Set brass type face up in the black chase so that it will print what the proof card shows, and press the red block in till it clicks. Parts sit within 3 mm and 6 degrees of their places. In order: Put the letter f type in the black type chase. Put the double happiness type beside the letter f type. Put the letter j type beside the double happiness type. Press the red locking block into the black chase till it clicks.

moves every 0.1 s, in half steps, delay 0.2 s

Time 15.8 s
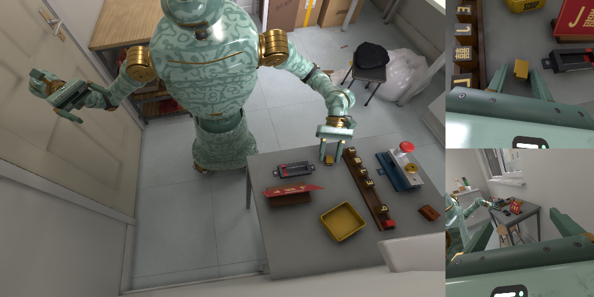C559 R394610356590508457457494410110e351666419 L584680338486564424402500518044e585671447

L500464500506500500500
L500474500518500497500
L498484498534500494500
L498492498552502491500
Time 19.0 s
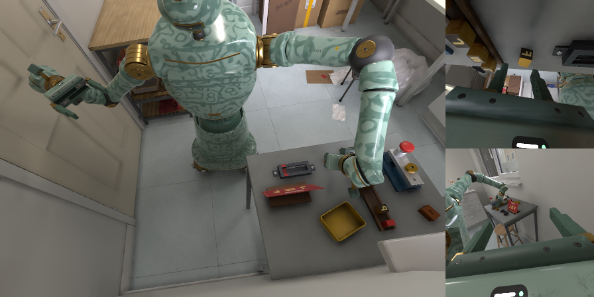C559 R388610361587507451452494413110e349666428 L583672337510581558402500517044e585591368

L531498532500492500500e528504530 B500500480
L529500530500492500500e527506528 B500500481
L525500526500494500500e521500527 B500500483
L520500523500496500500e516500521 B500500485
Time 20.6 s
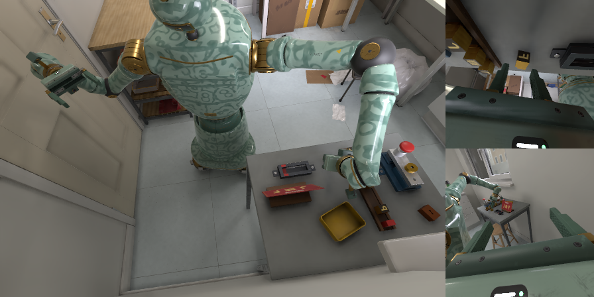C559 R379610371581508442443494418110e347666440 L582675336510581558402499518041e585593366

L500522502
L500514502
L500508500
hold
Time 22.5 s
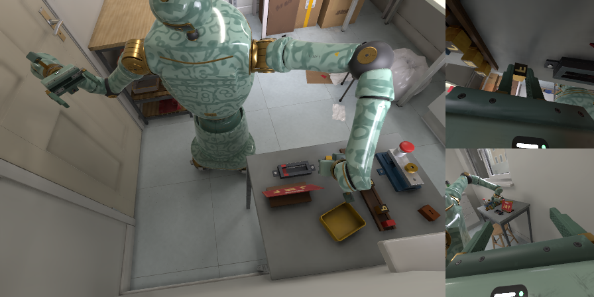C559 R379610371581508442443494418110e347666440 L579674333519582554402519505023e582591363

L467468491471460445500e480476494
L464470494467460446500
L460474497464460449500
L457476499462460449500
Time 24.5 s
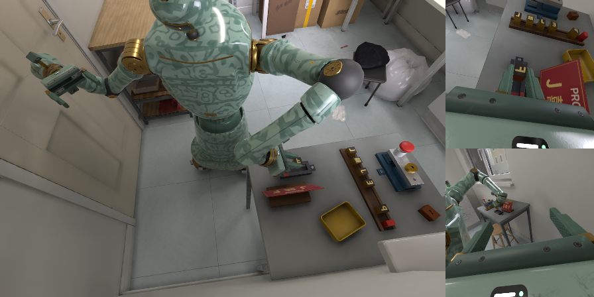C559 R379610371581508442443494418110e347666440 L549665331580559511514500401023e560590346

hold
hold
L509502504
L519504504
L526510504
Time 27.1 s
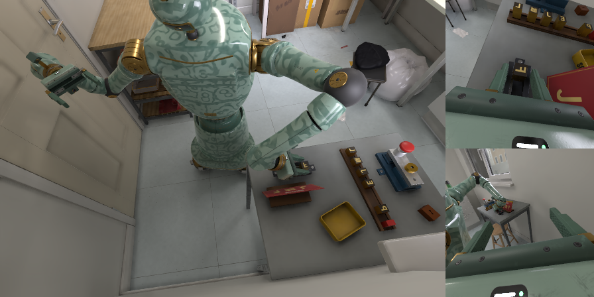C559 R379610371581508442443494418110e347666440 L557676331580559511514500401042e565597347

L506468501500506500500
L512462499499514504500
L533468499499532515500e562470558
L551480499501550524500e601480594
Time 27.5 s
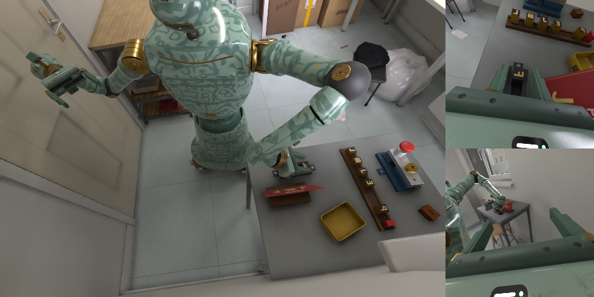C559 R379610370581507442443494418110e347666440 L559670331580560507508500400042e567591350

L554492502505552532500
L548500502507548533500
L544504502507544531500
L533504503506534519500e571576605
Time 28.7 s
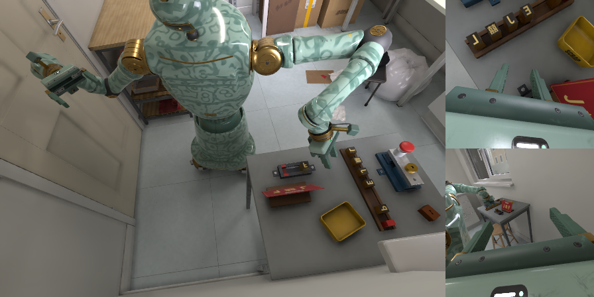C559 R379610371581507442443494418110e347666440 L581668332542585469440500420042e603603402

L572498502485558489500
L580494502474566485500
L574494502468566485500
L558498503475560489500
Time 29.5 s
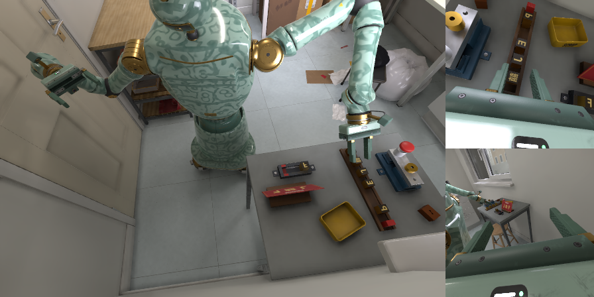C559 R379610371581508442443494418110e347666440 L606667332512568428401500484042e597587430

L500500500500502500500
hold
L500500500
hold
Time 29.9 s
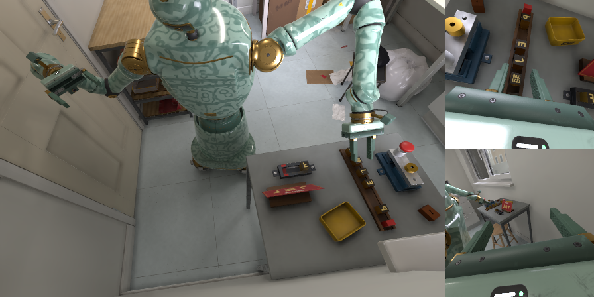C559 R379610371581508442443494418110e347666440 L606667332511568428401500486042e597587429

hold
L502504500
L501514496
L503524495
L503530497
L500528500
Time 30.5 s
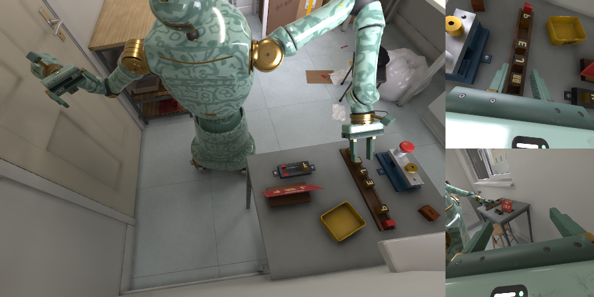C559 R379610371581508442443494418110e347666440 L606670332511568428401500486042e598590429

L500518500e508530510
L500510500e506520507
hold
hold
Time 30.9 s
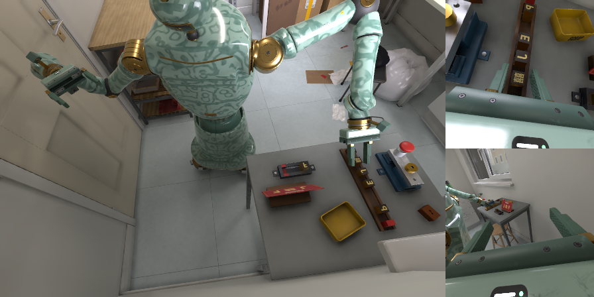C559 R379610371581508442443494418110e347666440 L607675331511568428401500485042e600596430

L500498500500500500471
hold
hold
hold
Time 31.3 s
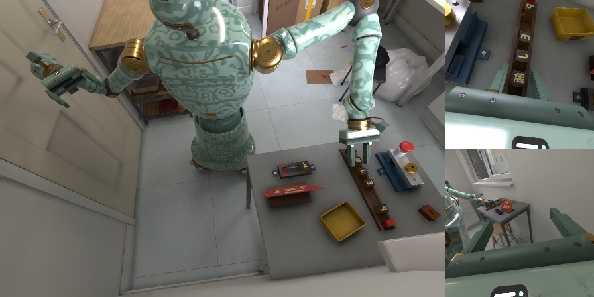C559 R379610371581508442443494418110e347666440 L607675331511568428401500485023e600596430

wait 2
L500480502
L498462502500502500500
L484448502500514500500
L465442500498532500500
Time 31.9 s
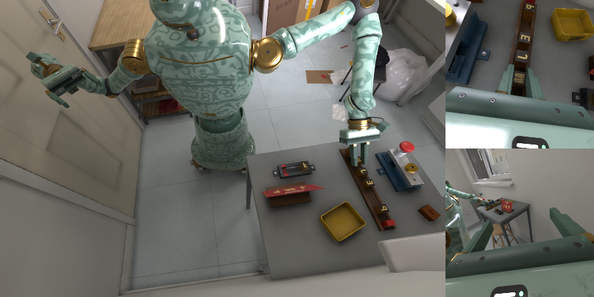C559 R379610371581508442443494418110e347666440 L607672331511568428401500485023e599592430

L438456498498550500500
L417476496500562500500e466432432
L407490498500566502500
L406496501500566502500
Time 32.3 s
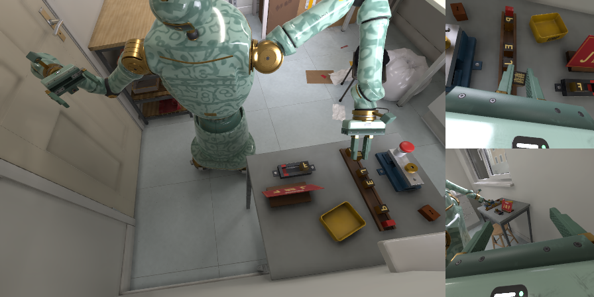C559 R379610371581507442442494418110e347666440 L596662330490568427401501514023e591573418

L408498500498568502500
L408500502498568502500
L409500504500568502500
L411500506500566500500
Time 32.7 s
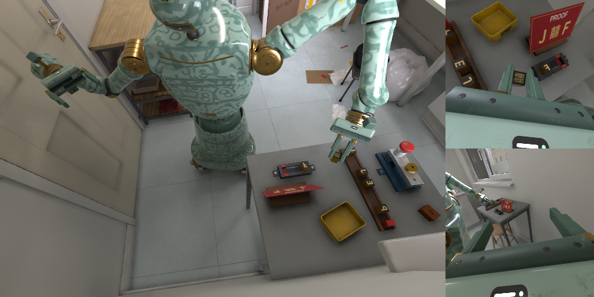C559 R379610371581508442442494418110e347666440 L575662329456568442421500561023e589570406

L417502506498566500500e491508434
L426504507498566502500e488512431
L442506505498556502500
L460504505498542500500
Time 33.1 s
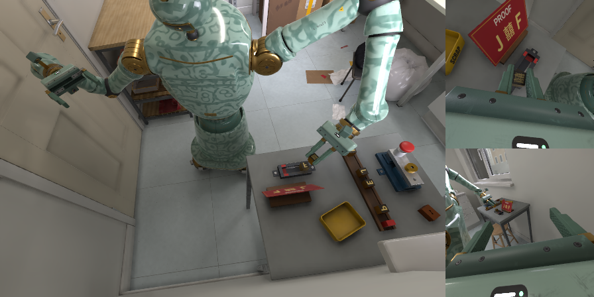C559 R379610371581508442442494418110e347666440 L556663330433568471460500592023e586571391

L479502505500524500500
L492502502500510500500
L498504500
L500508502e498500492
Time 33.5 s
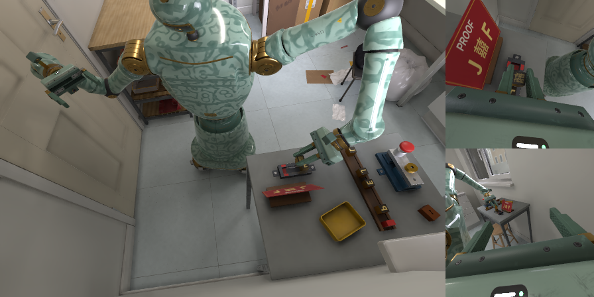C559 R379610371581508442443494418110e347666440 L548664331428568490487500599023e585574385

hold
hold
hold
hold
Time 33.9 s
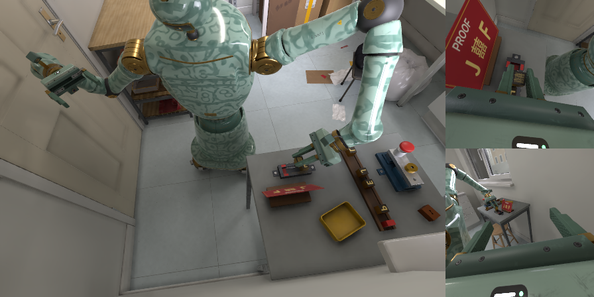C559 R379610371581508442443494418110e347666440 L548666331427568490487500599023e585574384

L501498494
L500500490
L498506492
L500512498
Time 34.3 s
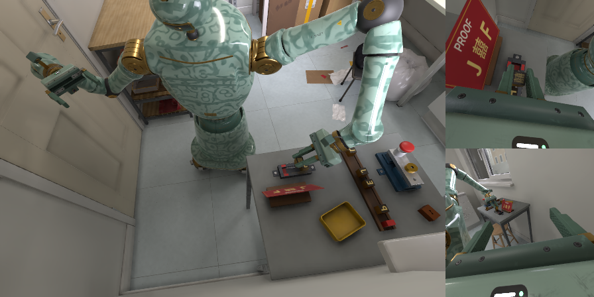C559 R379610371581508442443494418110e347666440 L548666329427568490487500599023e585574383

L502518502e499508486
L502524502e493508479
L500522500e496510482
L500518500
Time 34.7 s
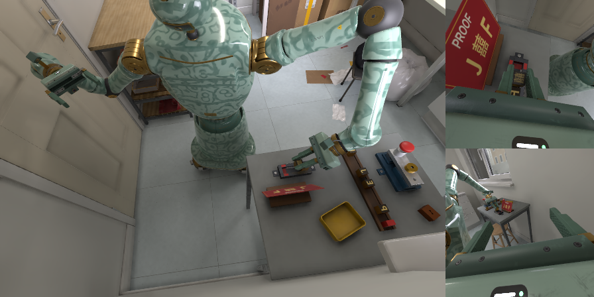C559 R379610371581508442443494418110e347666440 L548670329427568490487500599023e585576380

L502510500
L503504497
L502506500
L502510500
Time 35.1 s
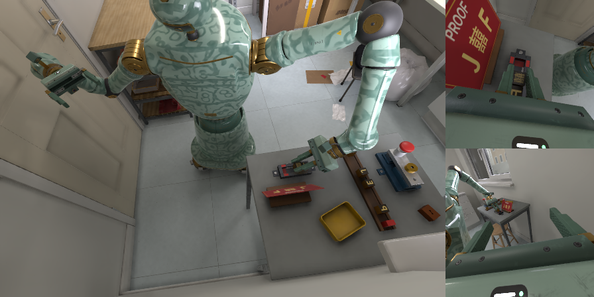C559 R379610371581508442443494418110e347666440 L548673329427568491487500599023e585578378

L504510501
L506506501
hold
hold
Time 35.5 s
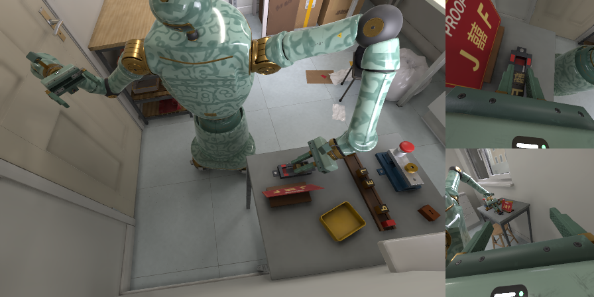C559 R379610371581507442442494418110e347666440 L548675329427568491487500599023e586580377

L504500501500500498519
hold
hold
L500500500
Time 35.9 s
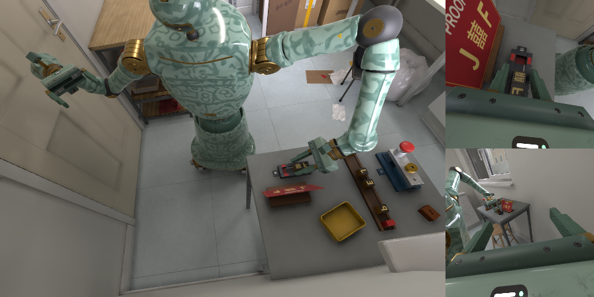C559 R379610371581508442443494418110e347666440 L549675329428568490487500599042e586580377

L500498500
L500488502
L502476502500498500500
L510466498500488502500
L523462493500476502500
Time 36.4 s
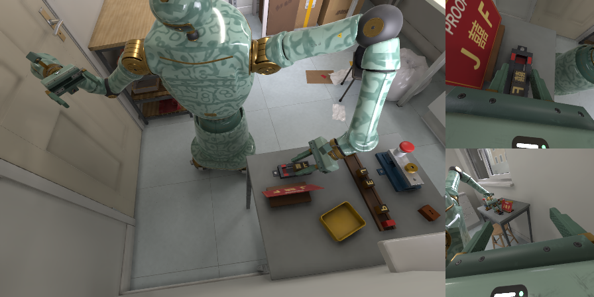C559 R379610371581508442443494418110e347666440 L549674329428568490487500599042e585578378

L547470489500458500500
L568482485500440500500
L582492483498434502500
L589498484498432502500
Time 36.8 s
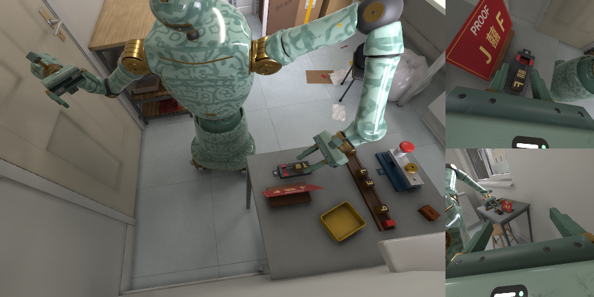C559 R379610371581507442443494418110e347666440 L557667327432568472463500593042e586573388

L593502483500432500500
L595502485500432500500e518506551
L597500484500432498500e519512555
L595500487500432498500e518516553
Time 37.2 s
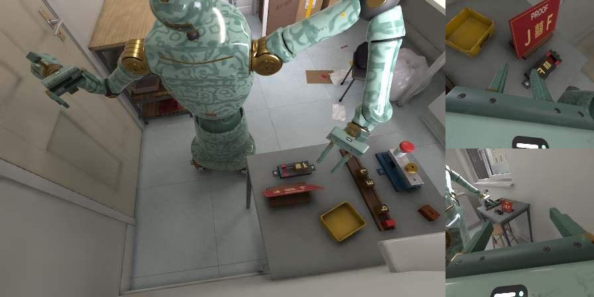C559 R379610371581507442443494418110e347666440 L580666323458566438417500556042e590573400

L584502489498440498500
L574502491498446498500
L562502492500452498500
L542504495502464498500
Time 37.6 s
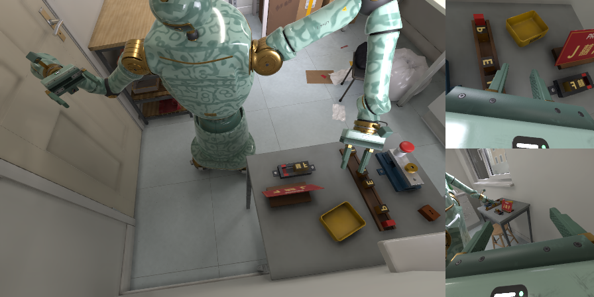C559 R379610371581507442443494418110e347666440 L599666321490565425401500513042e595579412

L528502496500474500500e530590561
L525500494500476498500e518564533
L517498494500484498500e509536514
L507498496500492498500e503516505
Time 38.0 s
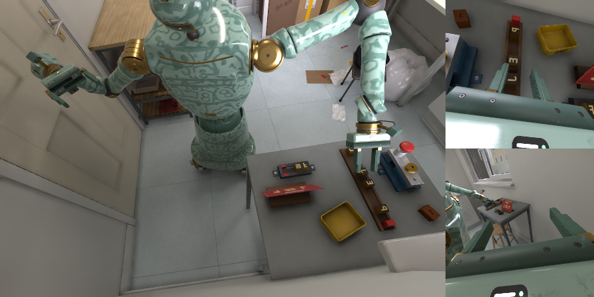C559 R379610371581508442443494418110e347666440 L607667321506566425400499491042e601596425

hold
hold
L500500502
L500508502
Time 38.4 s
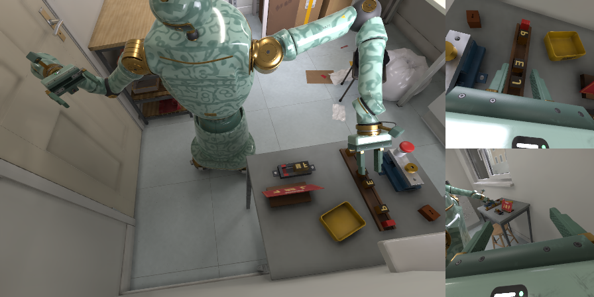C559 R379610371581508442443494418110e347666440 L608667320511565425401500485042e602598425

L500516502
L500524502
L498528502
L500522502
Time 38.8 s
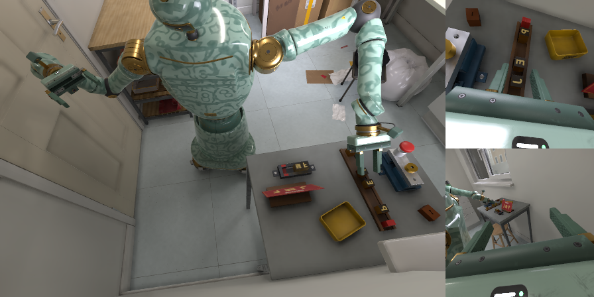C559 R379610371581508442443494418110e347666440 L608671321511565425401500485042e602601425

L500514502
hold
L500502500
hold
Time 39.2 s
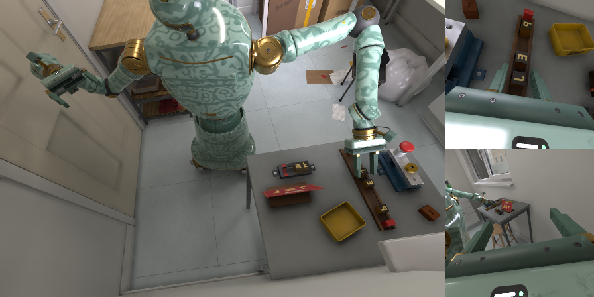C559 R379610371581508442443494418110e347666440 L608675321511565425401500485042e603604425

L500500500500500500471
L500498502
hold
hold
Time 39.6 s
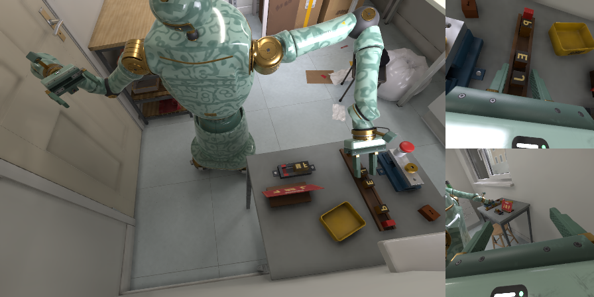C559 R379610371581508442443494418110e347666440 L608675321511565425401500485023e603604425

hold
hold
L500480500
L498464500
L486458503500510502500
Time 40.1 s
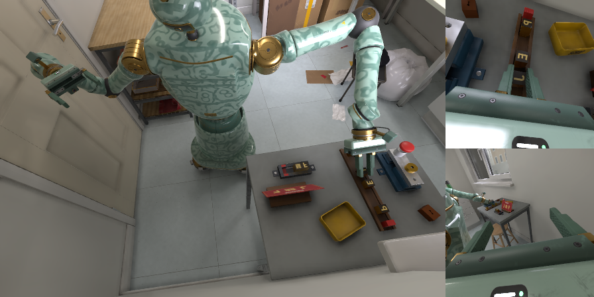C559 R379610371581508442443494418110e347666440 L608672321512565425401500485023e603603425

L477458505498520502500
L473460506498524500500
L477470505498522498500
L471484500498520500500e452400414
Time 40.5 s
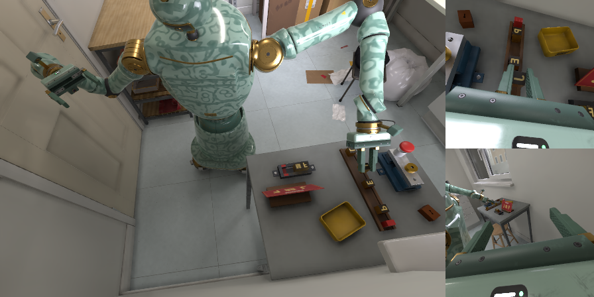C559 R379610371581508442443494418110e347666440 L604664322502565424400500497023e598587422

L467496501500520502500e461436429
L468498503500520500500e476468458
L468496505500520500500e484482475
L470494505500520500500e487486480
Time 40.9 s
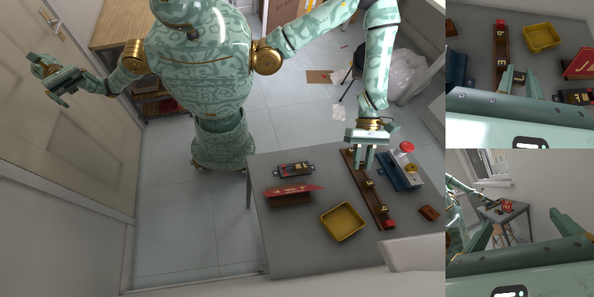C559 R379610371581508442442494418110e347666440 L596662321489565425401500515023e590572408

L458496505500528500500
L428496508500546500500
L402498512500560502500
L394498514500566502500
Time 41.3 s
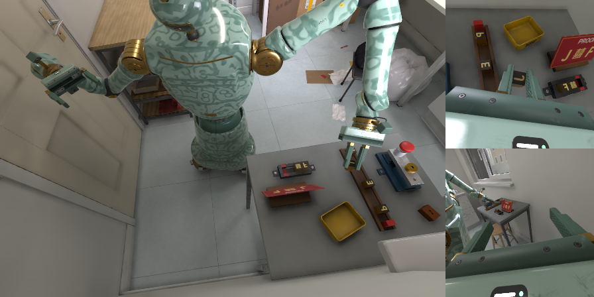C559 R379610371581508442442494418110e347666440 L586662322473565429407501537023e587569402

L395498516498568502500
L395498516498568502500
L401500516500568500500
L407500517500568500500
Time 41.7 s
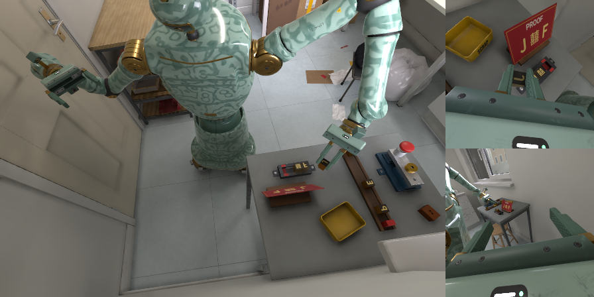C559 R379610371581508442442494418110e347666440 L562662325441565452436500577023e584568392

L420502516498562500500
L440504514498552500500
L461502509498536500500
L480500504500518502500
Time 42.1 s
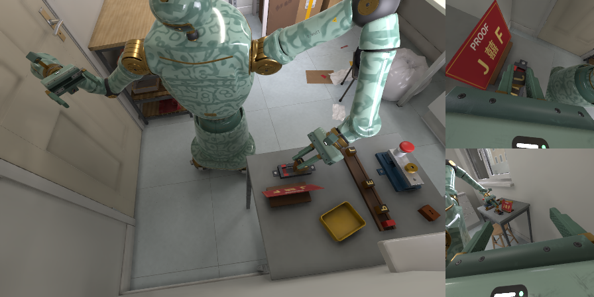C559 R379610371581508442442494418110e347666440 L543664328426566486481500598023e579569380

L492502502500508502500
L500506500
L500506500
L500502500
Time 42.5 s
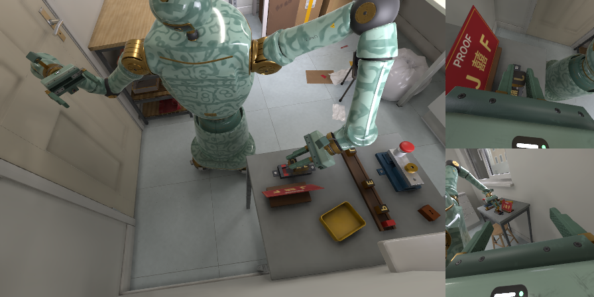C559 R379610371581508442443494418110e347666440 L542664328425565491488500599023e579571377

hold
hold
L500506502
L498514502
L498520502
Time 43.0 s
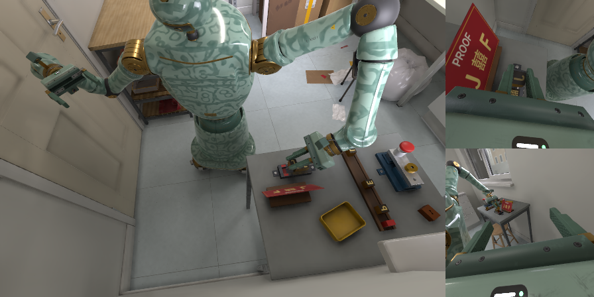C559 R379610371581508442443494418110e347666440 L542665328425565491487500599023e579572376

L500524502
L502522502
L502518502
L502510498
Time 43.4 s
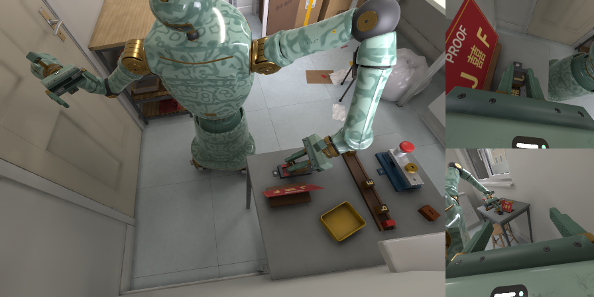C559 R379610371581508442443494418110e347666440 L541670328425565491487500599023e581575374

L503506497
L503506497
L502508500
L504510501498500498500
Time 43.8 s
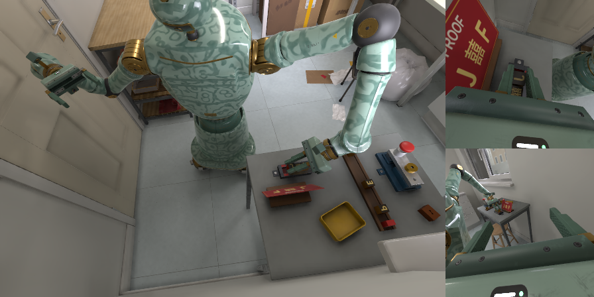C559 R379610371581508442443494418110e347666440 L542673328425565491488500599023e581577373

L506508501
L504504501500500500500
hold
hold
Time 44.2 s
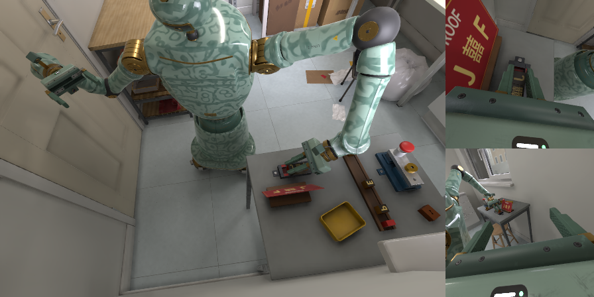C559 R379610371581507442442494418110e347666440 L542675328425565491488500599023e582578373

L504500501500500500519
hold
hold
hold
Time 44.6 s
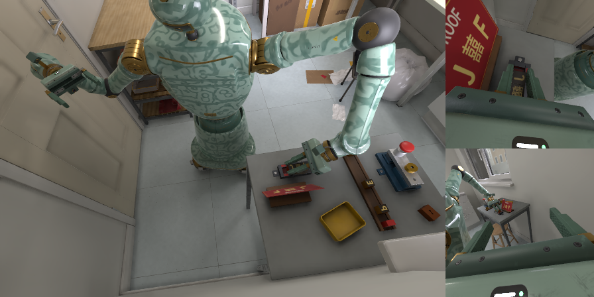C559 R379610371581508442443494418110e347666440 L543675328425565491488500599042e582579373

L500492500
L500480500
L504470501500498500500
L510462500500492500500
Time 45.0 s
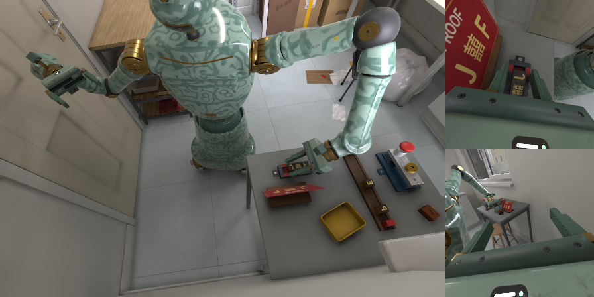C559 R379610371581508442443494418110e347666440 L543673328425565491488500599042e582577373

L528466496500480500500
L553480490502462498500
L578492480502448498500
L593498469502440500500e527502545
